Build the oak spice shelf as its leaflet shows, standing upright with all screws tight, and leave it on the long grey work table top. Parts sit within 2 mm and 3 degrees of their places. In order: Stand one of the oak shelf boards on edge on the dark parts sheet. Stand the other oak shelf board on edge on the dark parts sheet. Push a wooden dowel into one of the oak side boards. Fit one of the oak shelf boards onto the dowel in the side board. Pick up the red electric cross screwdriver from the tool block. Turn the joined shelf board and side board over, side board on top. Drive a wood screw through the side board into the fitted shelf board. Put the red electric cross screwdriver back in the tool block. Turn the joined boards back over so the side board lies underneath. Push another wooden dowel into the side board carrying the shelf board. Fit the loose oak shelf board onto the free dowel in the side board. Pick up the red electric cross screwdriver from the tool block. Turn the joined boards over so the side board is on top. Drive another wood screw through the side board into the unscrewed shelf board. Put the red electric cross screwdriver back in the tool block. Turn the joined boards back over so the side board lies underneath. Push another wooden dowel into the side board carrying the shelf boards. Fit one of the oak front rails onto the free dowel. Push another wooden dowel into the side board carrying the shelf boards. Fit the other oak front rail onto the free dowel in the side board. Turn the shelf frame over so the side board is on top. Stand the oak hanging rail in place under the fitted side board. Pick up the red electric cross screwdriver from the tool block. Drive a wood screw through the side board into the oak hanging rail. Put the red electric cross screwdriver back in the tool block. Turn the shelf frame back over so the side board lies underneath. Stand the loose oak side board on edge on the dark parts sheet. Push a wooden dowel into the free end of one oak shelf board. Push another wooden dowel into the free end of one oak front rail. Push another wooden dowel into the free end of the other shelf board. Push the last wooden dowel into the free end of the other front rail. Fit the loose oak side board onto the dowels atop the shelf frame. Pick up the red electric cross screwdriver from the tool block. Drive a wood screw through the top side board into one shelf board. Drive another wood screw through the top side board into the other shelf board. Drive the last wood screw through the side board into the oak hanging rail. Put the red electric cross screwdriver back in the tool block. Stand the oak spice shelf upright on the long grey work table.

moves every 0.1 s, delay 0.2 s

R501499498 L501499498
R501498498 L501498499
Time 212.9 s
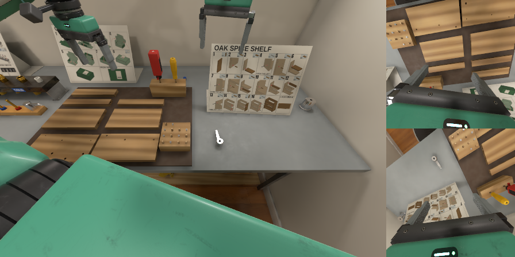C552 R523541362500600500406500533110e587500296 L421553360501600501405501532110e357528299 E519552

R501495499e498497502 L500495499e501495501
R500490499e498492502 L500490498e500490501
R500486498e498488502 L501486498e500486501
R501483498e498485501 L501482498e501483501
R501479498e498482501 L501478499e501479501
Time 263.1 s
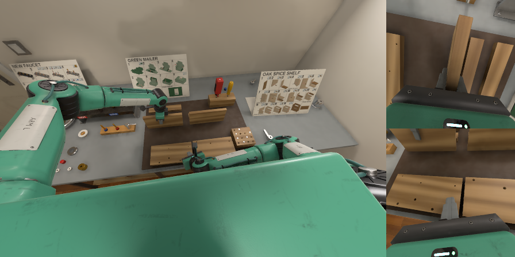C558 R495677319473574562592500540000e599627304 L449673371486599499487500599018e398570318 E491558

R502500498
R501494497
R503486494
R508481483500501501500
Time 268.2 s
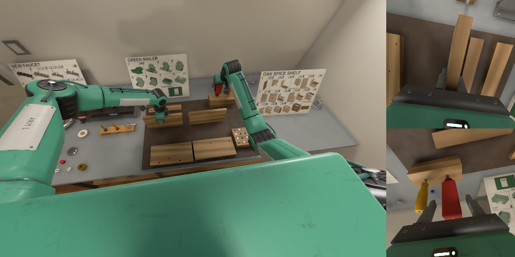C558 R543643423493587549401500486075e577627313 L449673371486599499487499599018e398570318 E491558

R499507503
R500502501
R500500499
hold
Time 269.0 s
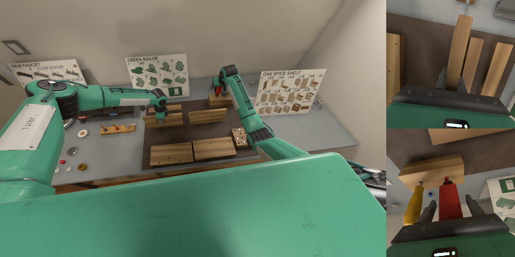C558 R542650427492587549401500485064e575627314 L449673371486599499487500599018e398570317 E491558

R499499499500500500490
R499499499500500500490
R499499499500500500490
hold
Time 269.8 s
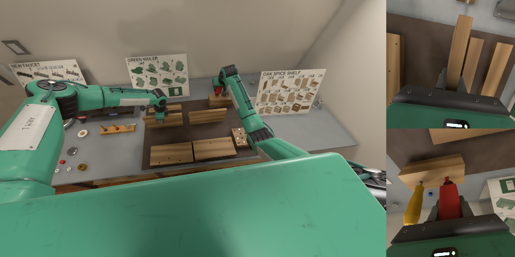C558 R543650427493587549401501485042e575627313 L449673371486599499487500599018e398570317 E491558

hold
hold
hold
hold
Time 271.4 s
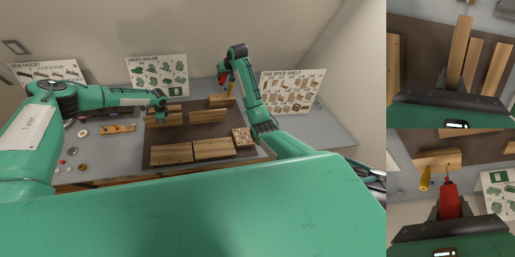C558 R546625424489588547403501477042e578620320 L449673371486599499487500599018e398570317 E491558

R535497458495467498500
R519498448496466499500
R506499439497467500500e535505473
R499499435499467501500e547497469
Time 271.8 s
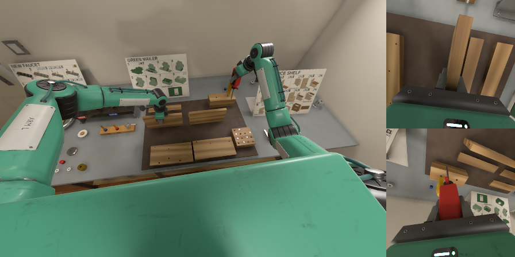C558 R562623410475591533422501437042e595619314 L448673371486599499487499599018e397570317 E491558

R499499434500467503500e553489467
R499500433500466504500e552485466
R498502433500467505500e543487466
R496509435500469506500
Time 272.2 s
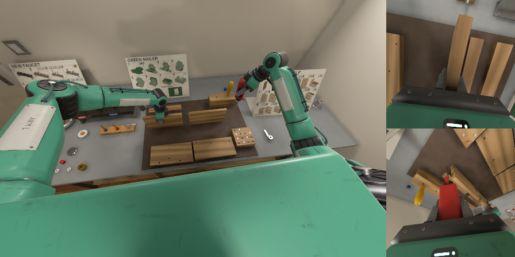C558 R562624383461590517461500408042e615619301 L449673371486599499487499599018e398570317 E491558

R495516441501473506500
R496518460501484504500
R497517481
R499513494
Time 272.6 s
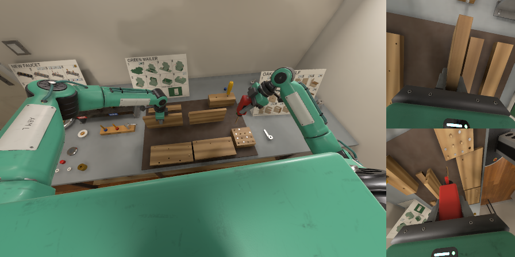C558 R561628358451587500501500400042e630616285 L449673371486599499487499599018e398570318 E491558

R499509498
hold
hold
R500498498
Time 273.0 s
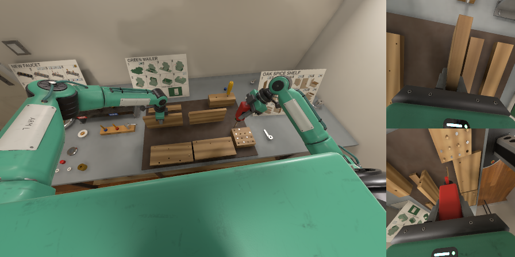C558 R560634356450587499503500400042e631618280 L449673371486599498487500599018e398570318 E491558

hold
R500498497
R503499492
R508499485
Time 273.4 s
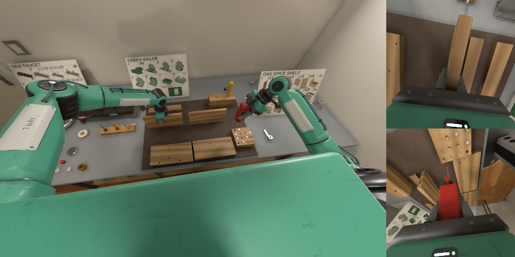C558 R561634356450587499503500400042e631618280 L449673371486599499487500599018e398570318 E491558

R516500476
R521500469e517493468
R522501466
R520502468
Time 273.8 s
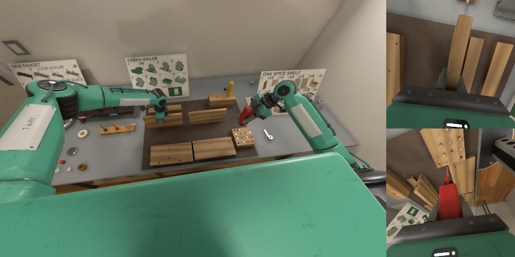C558 R566635349450587499503500400042e635616273 L449673371486599498487500599018e398570317 E491558

R516504476
R510506483
R504507491
R500507497
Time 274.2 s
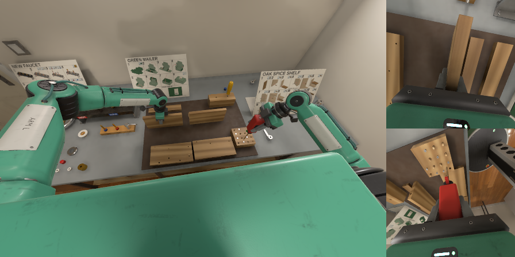C558 R574637338450586499503500400042e641613259 L448673371486599499487499599018e398570318 E491558

R499506499
R499504499
R500502498
R500502498
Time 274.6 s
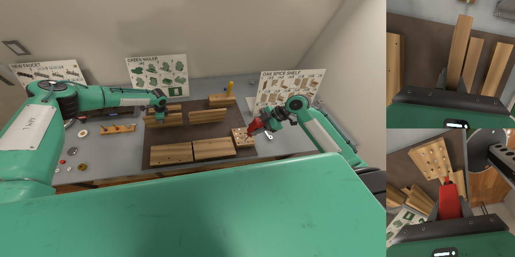C558 R574640337450587499503500400042e642613255 L448673371486599498487500599018e398570318 E491558

hold
hold
R499499499
R499498499
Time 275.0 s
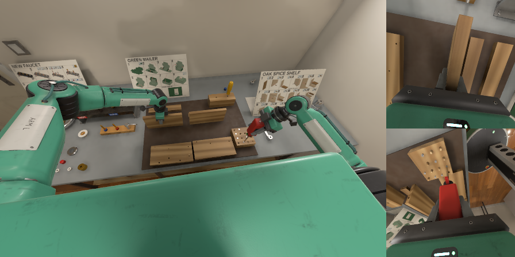C558 R575641337450586499503500400042e642613255 L449673371486599499487499599018e398570318 E491558

R499495498
R500491498
R500487499
R499484499
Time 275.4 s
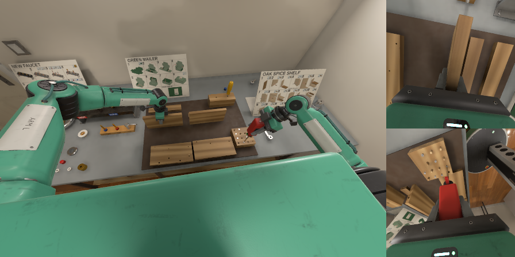C558 R574640336450587499503500400042e642613255 L448673371486599498487500599018e398570318 E491558

R499484499
R499483498
R499479498
R499475499e502496510
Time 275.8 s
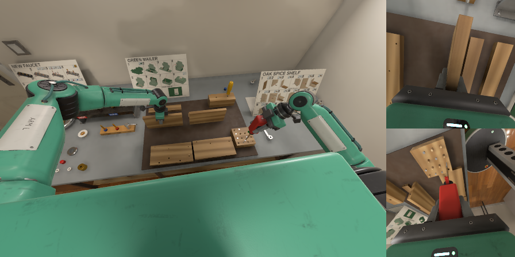C558 R575634337450587499503500400042e643611257 L448673371486599499487500599018e398570318 E491558

R499476499
R499481498
R500488499
hold
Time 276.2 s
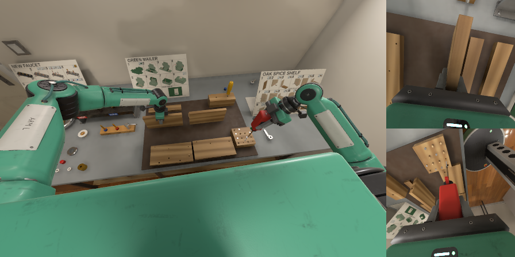C558 R574625337450587499503500400042e644609259 L448673371486599499487500599018e398570318 E491558

hold
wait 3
R498498498
hold
hold
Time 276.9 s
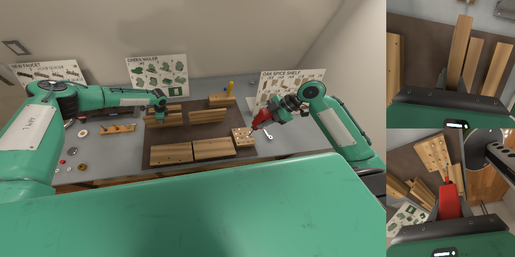C558 R575624337450587499503500400042e644608260 L448673371486599499487500599018e398570318 E491558

hold
L499489499
L500477497
L503466491
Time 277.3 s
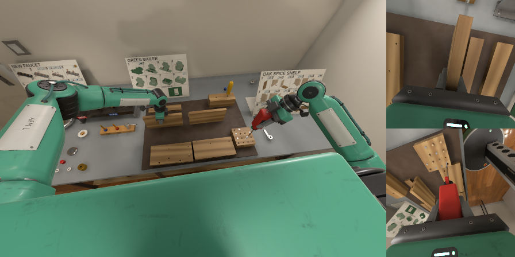C558 R574624337450587499503500400042e644608260 L448673371486599499487500599018e398570318 E491558

L507462482502499500500
L512470470507493499500e487477496
L517481462514486497500
L518487460520480497500
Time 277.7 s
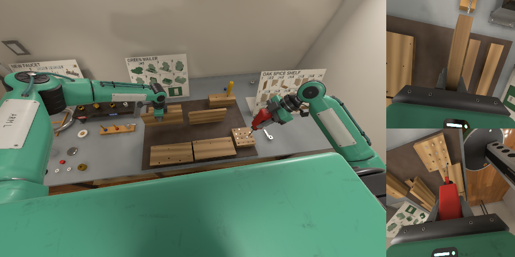C558 R574624336450587499503500400042e644608260 L451660366486599501485497599018e393563316 E491558

L518487462524476496500
L519489463525475494500
L520490464526475492500
L523492465526476489500
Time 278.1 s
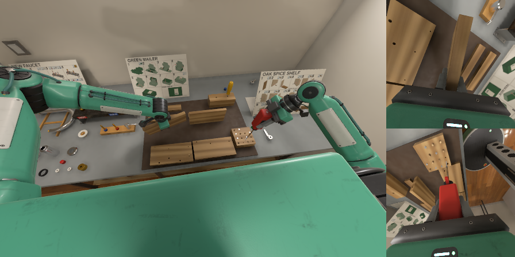C558 R574624337450587499503500400042e644608260 L459655350486595527455469584018e388558314 E491558

L526494466526478487500
L527495466526480484500
L528494465526482481500e522549499
L528494465526483479500e527552496
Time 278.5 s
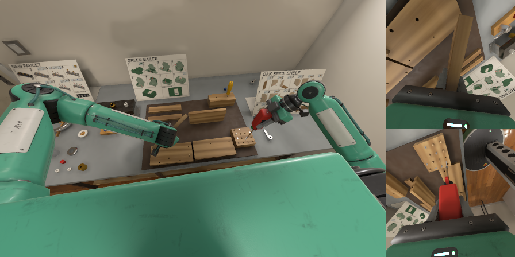C558 R574624337450587499503500400042e644608261 L469652336486582556425454548018e390570314 E491558

L527494467525485479500e530552494
L519495475518489484500e524537494
L510497485510494491500
L505497491506496495500
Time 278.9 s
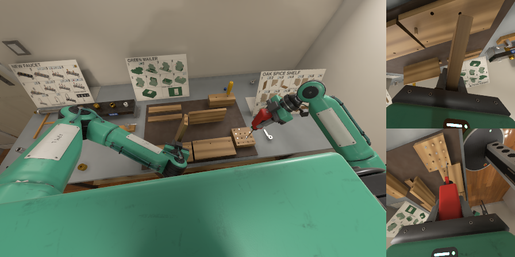C558 R574624337450587499503500400042e644608261 L480650322491560579406469513018e401592312 E491558

L505498491506497495500
L505498491506497495500
L506498490506497495500
L510498489506497494500e503529484
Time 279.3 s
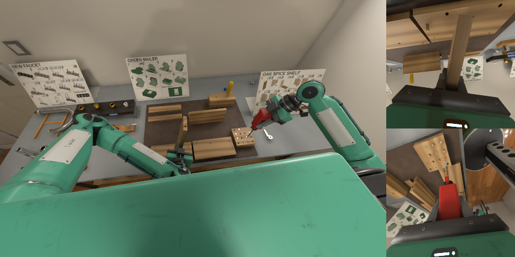C558 R574624337450587499503500400042e644608261 L483649319491553584403477504018e406600311 E491558

L511497489506497493500e488557454
L509496490508495493500e485570434
L518491491514493489500e505562438
L526491494516493487500e520546453
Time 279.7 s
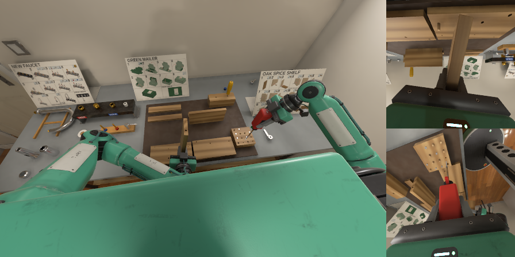C558 R574624337450586499503500400042e644608261 L487649315490547588401485497018e406613301 E491558

L521500500510497491500e515528468
L509509505e502516478
L500509505e497509484
L498506502e498505489
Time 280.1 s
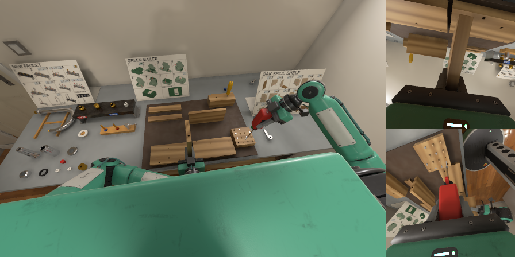C558 R574624337450587499503500400042e644608261 L496648315489534594401500488018e411634281 E491558

L499502500501500500500
hold
L500498499
hold
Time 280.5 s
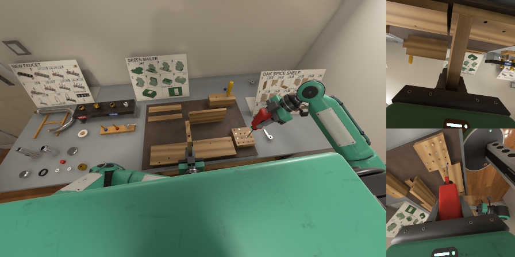C558 R574624337450587499503500400042e644608261 L496651316489533594401500488018e410637276 E491558

L498498501501500500500
L498499504503500500500e498501497
L497499509506500501500e497503493
L497500514509500501500e497504491
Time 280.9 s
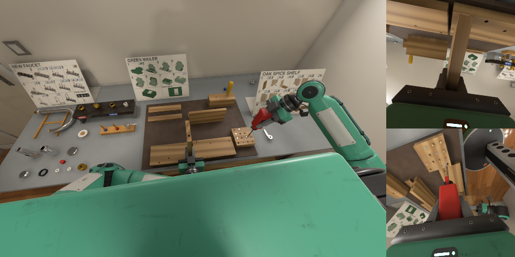C558 R574624337450587499503500400042e644608261 L496650317489533594401500488018e410637276 E491558

L496500517510500501500e496505489
L496501517510500501500e497504490
L496501514509500501500
L497502508
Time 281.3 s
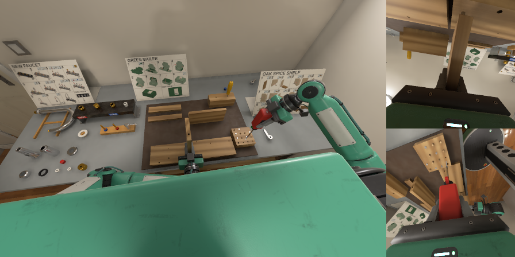C558 R574624337450587499503500400042e644608261 L494651324488521597401500488018e408638272 E491558

L498503503502500501500
L499504500501500500500
L499505498
L499507498
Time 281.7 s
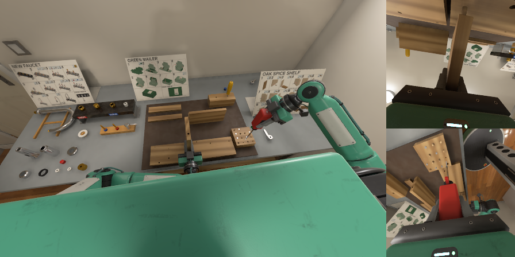C558 R574624337450587499503500400042e644608261 L494653327488514598401499488018e408638271 E491558

L499509499
L499510499
L499510499
hold
